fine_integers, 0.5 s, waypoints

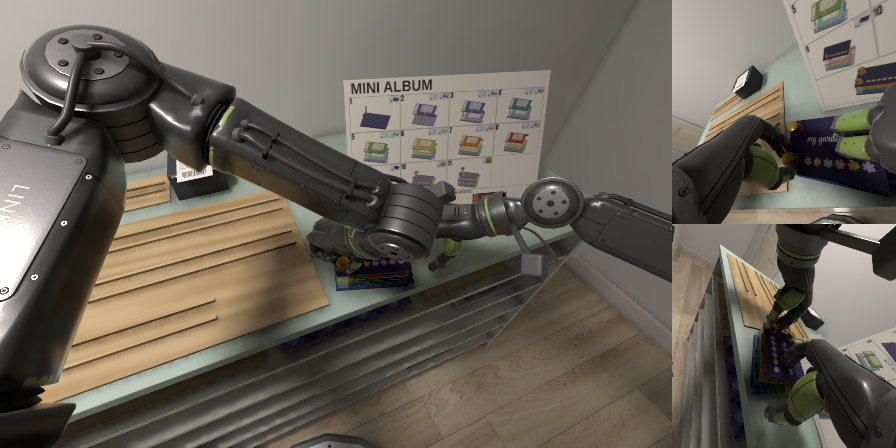R 439 -99 849, 7 26 -96, 18 95 27, 67, tips 15 6 124, 23 88 125, 6 88 125, -10 40 66, -21 39 59. L 405 26 866, 3 3 -100, -71 -70 -4, 17, tips 15 -30 125, 24 -62 126, 6 -62 126, -10 -40 66, -21 -39 60. Base. Head 6 46. Camera 98 6 1270, 70 7 -72, 10 -100 0
43878,-9908,84941,2912,30546,4098,6734,1515,575,12444,2329,8781,12490,613,8837,12522,-971,4012,6570,-2113,3883,5947,40534,2590,86597,-28589,12018,-183,1736,1501,-2978,12501,2408,-6240,12584,643,-6188,12565,-972,-3995,6605,-2108,-3939,5951,0,0,0,998,7985

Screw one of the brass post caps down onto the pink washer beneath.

43589,-10070,83118,2920,30912,3280,6480,1523,585,12446,2334,8786,12492,621,8229,12819,-980,4028,6553,-2084,3884,5946,40698,2664,86453,-22794,21270,-473,4,1684,-5506,11527,2160,-5132,12180,523,-5187,12045,-969,-3994,6152,-2108,-3939,5651,1,-6,-3,1000,7984
